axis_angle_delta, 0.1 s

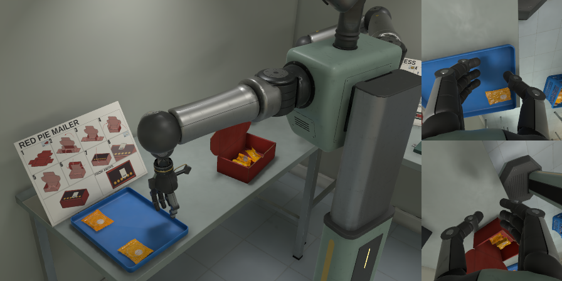R 418 -255 134, -13 10 -99, -97 21 15, 30, tips 0 -25 145, 23 23 147, 0 23 146, -23 23 147. L 281 451 87, -7 -3 -100, -100 6 7, 42, tips 0 31 145, 23 -29 147, 0 -29 147, -23 -29 147. Base. Camera -718 1028 1051, 69 -51 -52, -58 -81 2

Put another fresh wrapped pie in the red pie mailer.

right position: 0.0 0.0 0.0; rotation: 0.11 0.99 0.08 0.1; thumb: 0.0 -0.1 0.0; middle: 0.0 0.0 0.0; ring: 0.0 0.0 0.0
left position: -1.7 6.1 -0.3; rotation: 0.14 0.01 0.99 8.6; gripper: 4.2; thumb: 0.0 0.0 0.0; index: 0.0 -0.1 0.0; middle: 0.0 0.0 0.0; ring: 0.0 0.0 -0.1
base: 0.0 0.0 0.0
